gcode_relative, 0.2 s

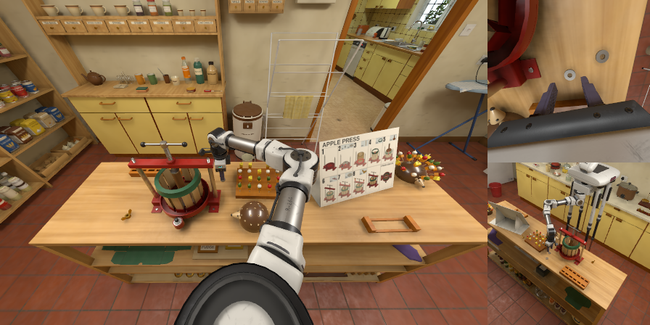R 805 108 53, 0 0 -100, 100 9 0, 46. Base. Head 0 44. Camera 252 0 667, 72 0 -69, 0 -100 0

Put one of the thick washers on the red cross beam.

G91 G1 X1.9 Y1.0 Z-18.5
